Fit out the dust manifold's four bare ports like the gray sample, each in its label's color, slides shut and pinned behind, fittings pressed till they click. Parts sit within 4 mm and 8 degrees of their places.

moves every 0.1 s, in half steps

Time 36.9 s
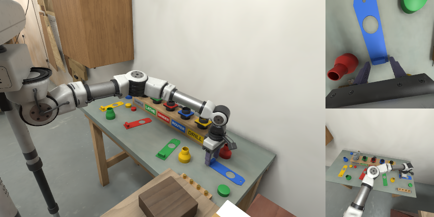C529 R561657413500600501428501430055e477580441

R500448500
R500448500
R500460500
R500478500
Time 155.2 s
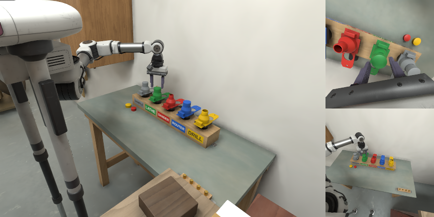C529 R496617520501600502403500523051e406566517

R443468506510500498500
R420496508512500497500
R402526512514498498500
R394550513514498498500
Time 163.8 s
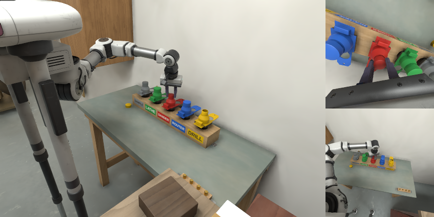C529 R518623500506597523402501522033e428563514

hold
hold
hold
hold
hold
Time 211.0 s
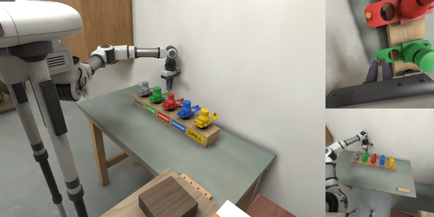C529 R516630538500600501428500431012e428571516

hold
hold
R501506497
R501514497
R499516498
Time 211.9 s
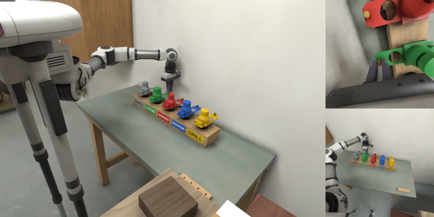C529 R516634538499600501428500431012e428573516

hold
hold
R500506500
R500512500
R500512500
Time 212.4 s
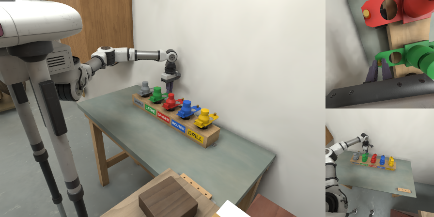C529 R516635538499600501428500431012e428574516

R500510500
R500506500
hold
hold
R500500500500500500512
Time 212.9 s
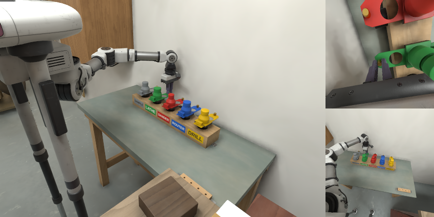C529 R516636538499600501428500431012e428575516

hold
hold
hold
hold
hold
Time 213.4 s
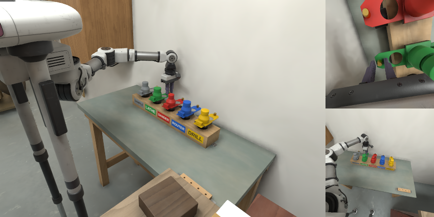C529 R516636538499600501428500431024e428575516

R500488500
R499470498
R490442487
R478422471
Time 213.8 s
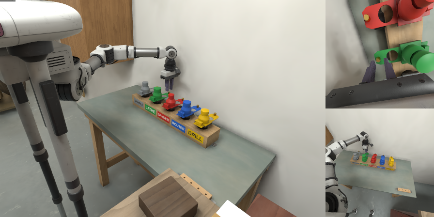C529 R514628536500600501428500431024e427571516

R459408448
R442404425500500500540
R427406408500500500540
R421412398498500501540e422456492
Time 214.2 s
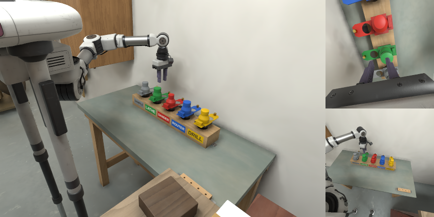C529 R502607519501600502428502430040e413560515

R419432394498500501540
R420456396498498501540
R426484404498498501540
R436502417498500501534
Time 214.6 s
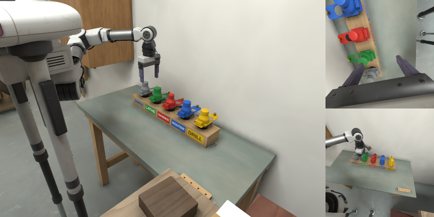C529 R485599498501600502429502430098e398553513

R456508441
R473508464
R488506483
R497504493
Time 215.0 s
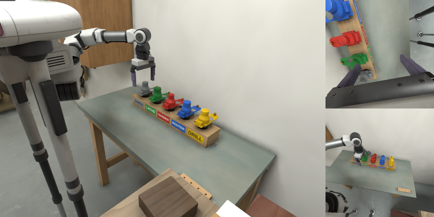C529 R480601492501600502429502430110e392553512

R499504498
R500502500498500501500
hold
hold
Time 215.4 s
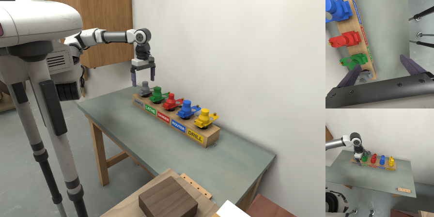C529 R480601492501600501429501430110e393554512

hold
hold
hold
hold
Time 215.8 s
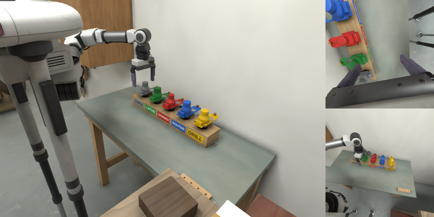C529 R480601492501600501429501430110e393554512

hold
hold
hold
hold
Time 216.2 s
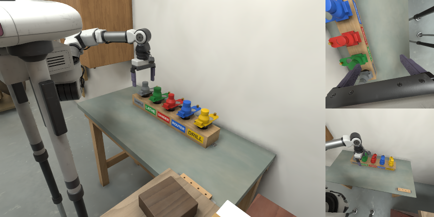C529 R480601492501600501429501430110e393554512

done
